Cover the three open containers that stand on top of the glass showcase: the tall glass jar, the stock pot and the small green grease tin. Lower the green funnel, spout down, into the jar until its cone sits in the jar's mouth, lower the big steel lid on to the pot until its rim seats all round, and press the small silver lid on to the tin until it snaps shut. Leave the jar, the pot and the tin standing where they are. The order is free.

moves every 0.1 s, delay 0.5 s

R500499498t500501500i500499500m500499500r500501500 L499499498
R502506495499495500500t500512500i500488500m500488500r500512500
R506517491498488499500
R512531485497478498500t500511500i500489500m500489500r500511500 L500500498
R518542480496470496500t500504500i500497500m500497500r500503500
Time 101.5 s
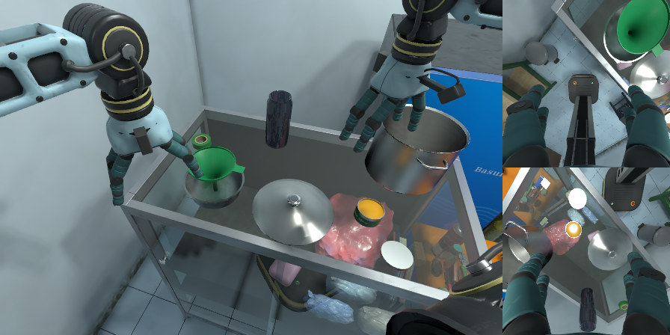C545 R561576348500600500410500456112t519434631i519566631m481566631r481434631e605521285 L462584327500600500590500544112t519566631i519434631m481434631r481566631e416531264

R521549476496464495500t500509501i500486502m500486502r500514502
R522552473496461494500t500504500i500496500m500496500r500504500
R522553472496460494500i500498499m500498499r500502499
R523553472496460493500t500501499i500500499m500500499r500500499
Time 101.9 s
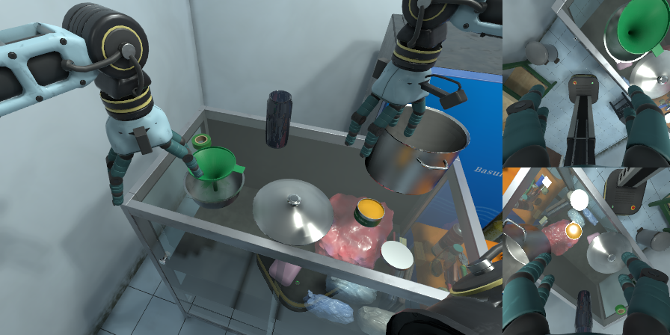C545 R564583345501600498419500442091t519447631i519554632m481554632r481446632e607524284 L462584327500600500590500544112t519566631i519434631m481434631r481566631e416531264

R524553471497460493500t500515499i500479499m500479499r500521499
R525553471498460492500t500501500i500498500m500498500r500502500
R525551470500461493500t500496500i500504499m500504499r500496499
R525549470500462493500i500511499m500511499r500489499
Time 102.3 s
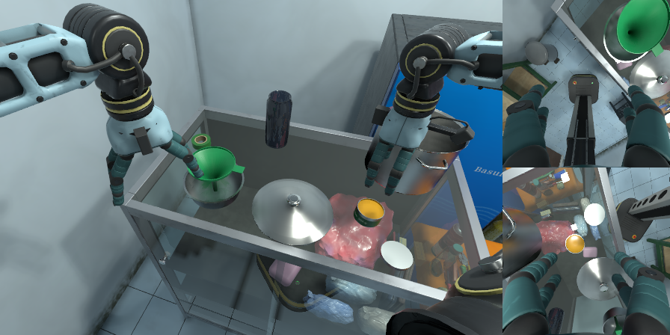C545 R570599338508600495448500414081t519452632i519548632m481548632r481452632e610526280 L461584327500600500590500544112t519566631i519434631m481434631r481566631e416531264

R523541472501469494500
R519531475501479496500
R513519482501490498500
R507509490500496499500
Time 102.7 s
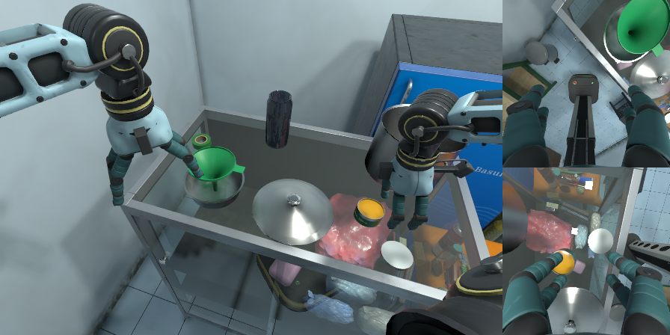C545 R579618329519598499494500400071t519455632i519542632m481542632r481458632e610524278 L461584327500600500590500544112t519566631i519434631m481434631r481566631e416531264

hold
hold
hold
hold
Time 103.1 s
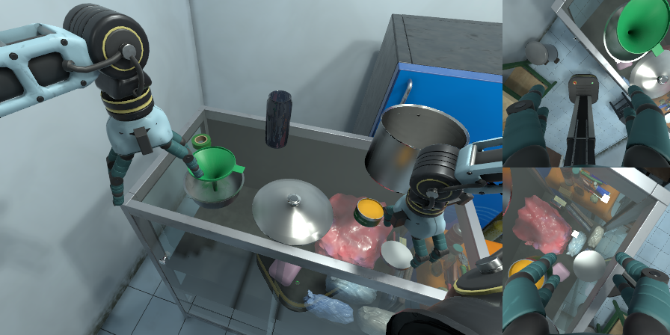C545 R587630321523597506523500403082t519451631i519549631m481549631r481451631e608522277 L461584327500600500590500544112t519566631i519434631m481434631r481566631e416531265

hold
R500499497
hold
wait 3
R499501499
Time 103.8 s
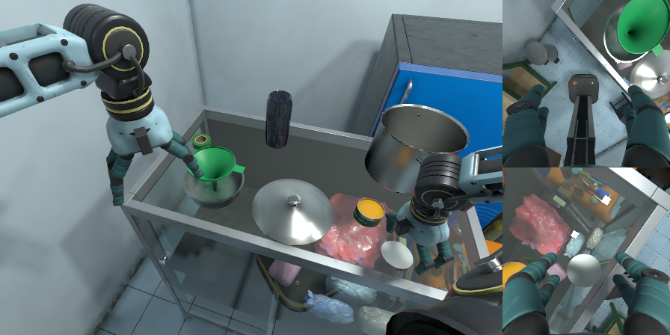C545 R587631320523597506524500403082t519451631i519549631m481549631r481451631e608521277 L461584327500600500590500544112t519566631i519434631m481434631r481566631e416531265

R499504500
R499506501
R499507500
R499506500
R499506500
R499506500
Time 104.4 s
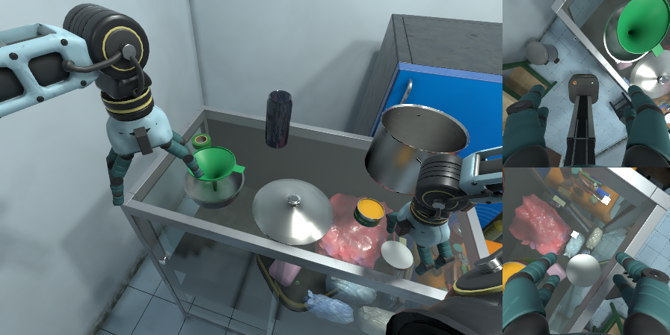C545 R587632320523597506524500403082t519451631i519549631m481549631r481451631e609522277 L461584327500600500590500544112t519566631i519434631m481434631r481566631e416531265

R500506499
R500506499
R500506499
R499506499
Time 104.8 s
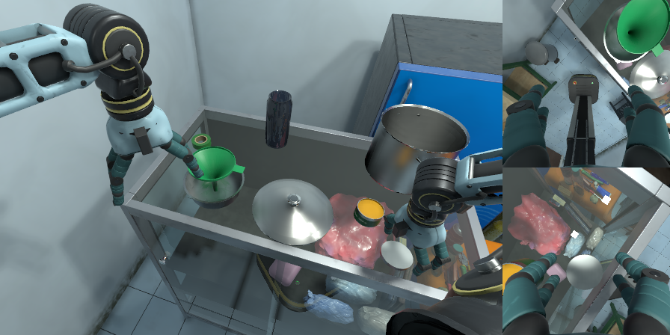C545 R587634320523597506524500403082t519451631i519549631m481549631r481451631e609524279 L461584327500600500590500544112t519566631i519434631m481434631r481566631e416531264

R499506498
R499506498
R500507498
R500507499
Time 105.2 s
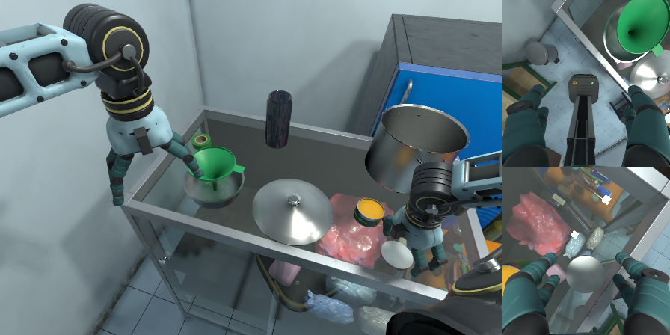C545 R587636321523597506524500403082t519451631i519549631m481549631r481451631e610526281 L461584327500600500590500544112t519566631i519434631m481434631r481566631e416531265

R500506499
R500499498
hold
R499499499
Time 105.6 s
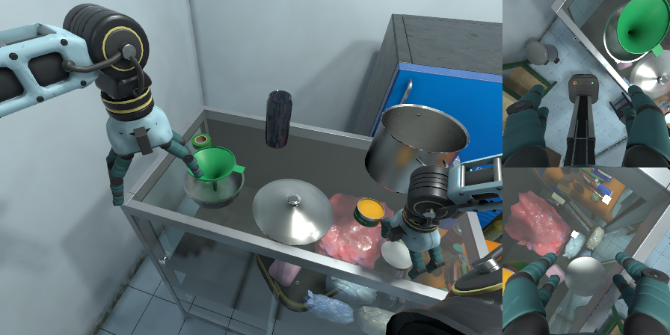C545 R587639321523597506524500403082t519451631i519549631m481549631r481451631e610528282 L461584327500600500590500544112t519566631i519434631m481434631r481566631e416531264

hold
hold
hold
Rm500497500r500502500
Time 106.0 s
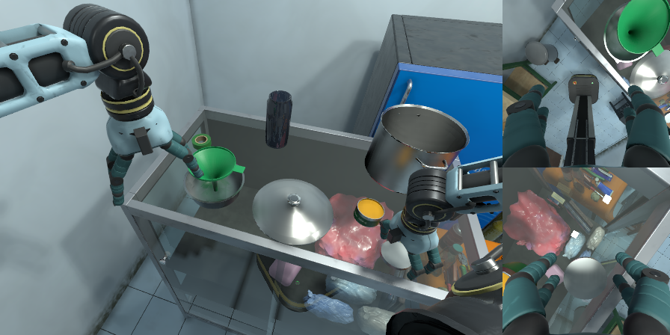C545 R587640321523597506524500403082t519451631i519549631m481548631r481451631e610528282 L462584327500600500590500544112t519566631i519434631m481434631r481566631e416531265

Rm500499500r500518501
Rm500491500r500517501
Rm500482500r500500501
Rm500484501r500503500
Rm500485500r500516499
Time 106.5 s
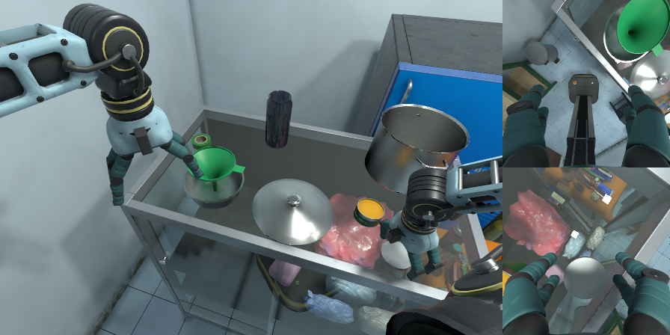C545 R587640321523597506524500403082t519451631i519549631m481549631r481451631e610528282 L461584327500600500590500544112t519566631i519434631m481434631r481566631e416531265

Rm500484499r500518500
Rm500483498r500517500
Rm500482498r500515500
hold
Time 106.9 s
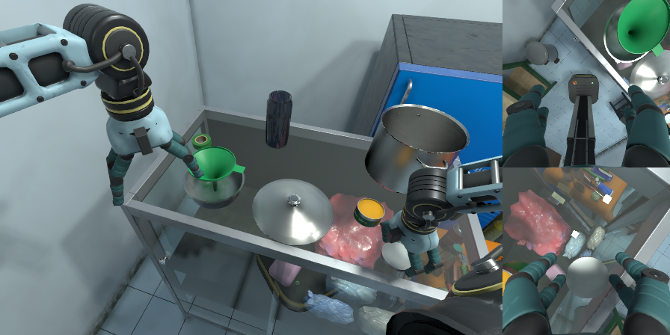C545 R587639321523597506524500403082t519451631i519549631m481538632r481457632e610528282 L462584327500600500590500544112t519566631i519434631m481434631r481566631e416531265

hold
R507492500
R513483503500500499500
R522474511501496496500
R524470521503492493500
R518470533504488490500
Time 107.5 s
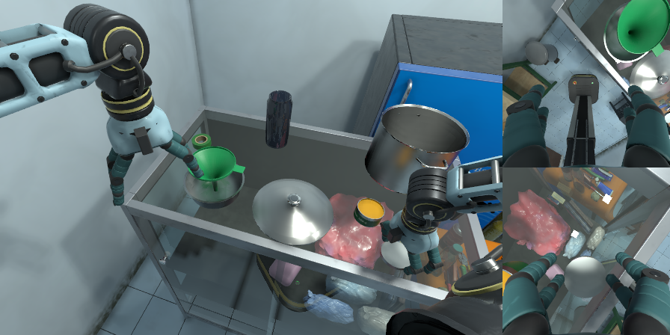C545 R587639321523597506524500403082t519451631i519549631m481538632r481458633e610528282 L462584327500600500590500544112t519566631i519434631m481434631r481566631e416531265

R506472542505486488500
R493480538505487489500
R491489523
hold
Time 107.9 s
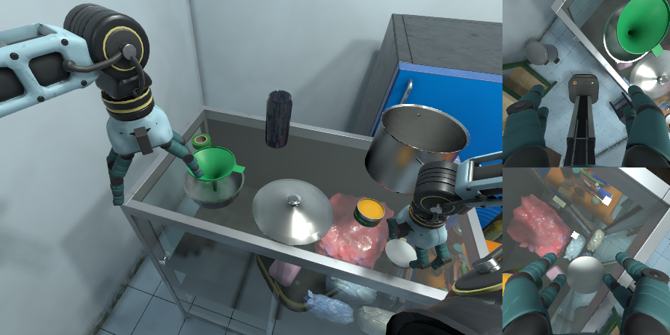C545 R592634323525597507526500404082t519451631i519549631m481525631r481469633e608522278 L461584327500600500590500544112t519566631i519434631m481434631r481566631e416531264

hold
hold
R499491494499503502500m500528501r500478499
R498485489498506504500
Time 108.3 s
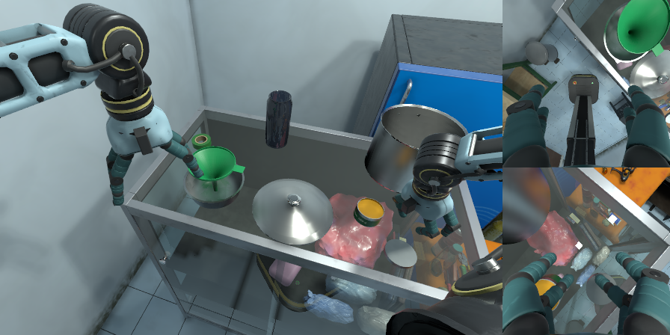C545 R594625337536592516541500409082t519451631i519549631m481521630r481473632e608524281 L461584327500600500590500544112t519566631i519434631m481434631r481566631e416531264

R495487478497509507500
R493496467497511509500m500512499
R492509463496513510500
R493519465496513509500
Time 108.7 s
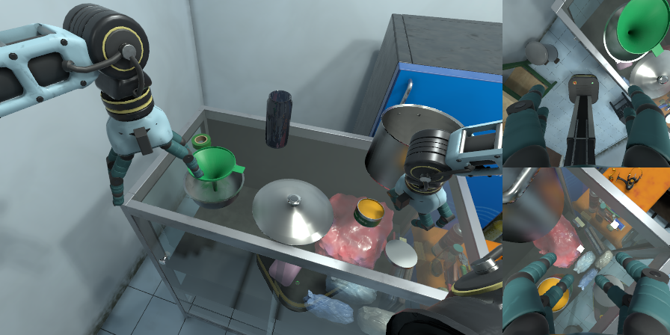C545 R593625337536592517542501409082t519451631i519549631m481521630r481473632e608524281 L462584327500600500590500544112t519566631i519434631m481434631r481566631e416531265

R495524474497509507500
R497523483
R498516491
hold
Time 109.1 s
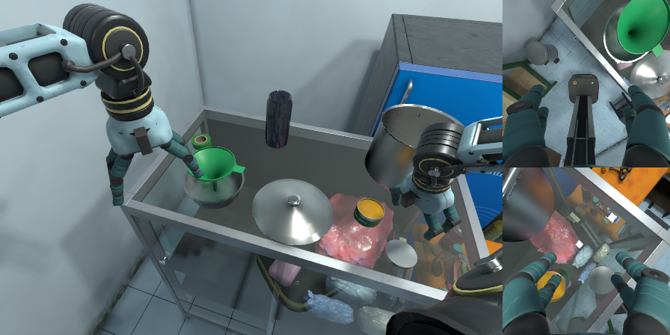C545 R591622328529595510530501405082t519451631i519549631m481548631r481452631e607519275 L461584327500600500590500544112t519566631i519434631m481434631r481566631e416531264

R499502497500501500500
hold
hold
hold
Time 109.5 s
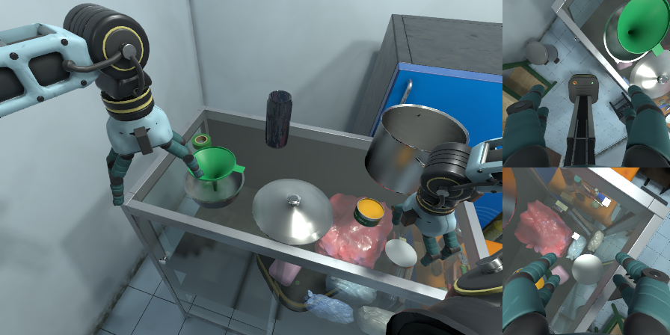C545 R590629322524597506523500403082t519451631i519549631m481549631r481451631e608521276 L461584327500600500590500544112t519566631i519434631m481434631r481566631e416531265

R499500499
R499502499
R499505499
R500506499
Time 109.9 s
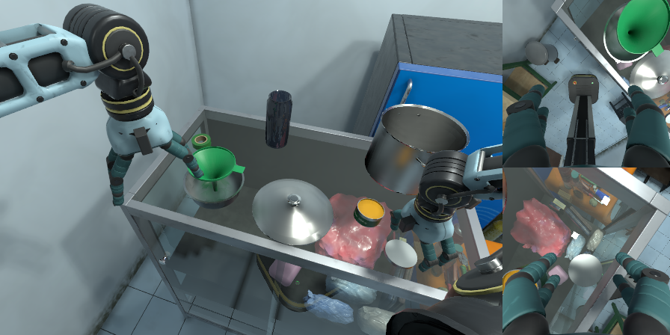C545 R590631321524597505522500402082t519451631i519549631m481549631r481451631e608521277 L461584327500600500590500544112t519566631i519434631m481434631r481566631e416531265

R500507499
R500506499
R499506499
R499506499
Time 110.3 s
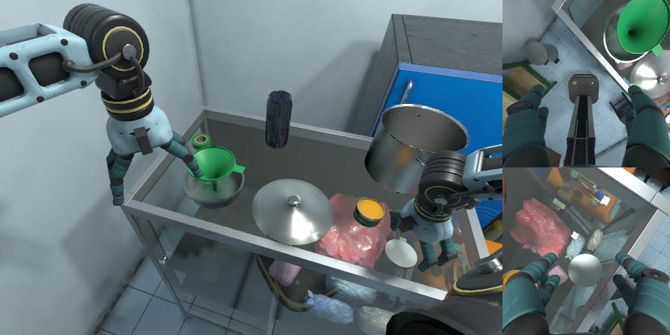C545 R590632321524597505522500402082t519451631i519549631m481549631r481451631e608522277 L461584327500600500590500544112t519566631i519434631m481434631r481566631e416531265

R499507499
R500507499
R500506498
R500506498
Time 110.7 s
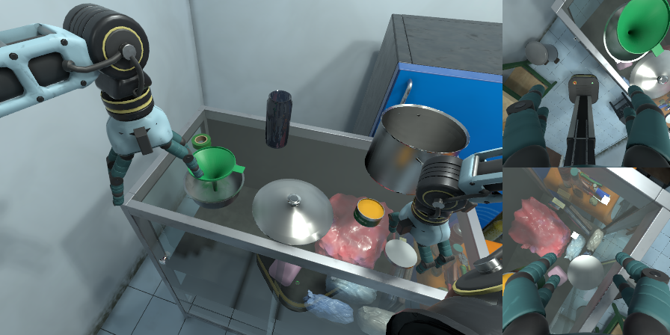C545 R590634321524597505522500402082t519451631i519549631m481549631r481451631e609523279 L461584327500600500590500544112t519566631i519434631m481434631r481566631e416531265

R499506498
R499506498
R500506498
R500507499
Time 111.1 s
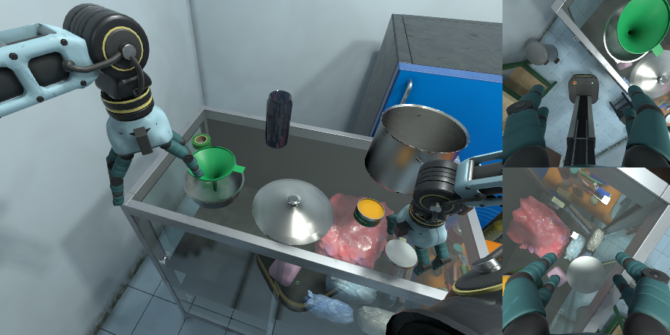C545 R590637322524597505522500402082t519451631i519549631m481549631r481451631e609525280 L461584327500600500590500544112t519566631i519434631m481434631r481566631e416531264

R500505499
hold
R500499499
hold
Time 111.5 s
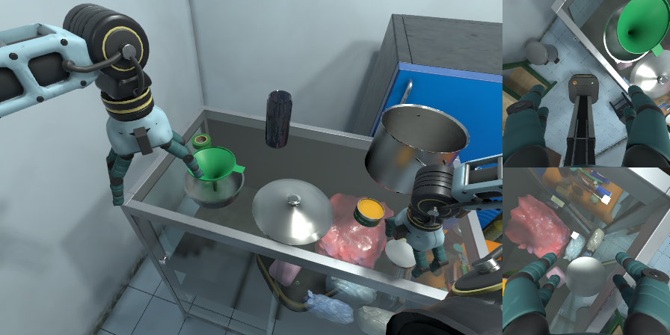C545 R590639321524597505522500402082t519451631i519549631m481549631r481451631e610527281 L461584327500600500590500544112t519566631i519434631m481434631r481566631e416531265

Rr500499500
R499499498
hold
hold
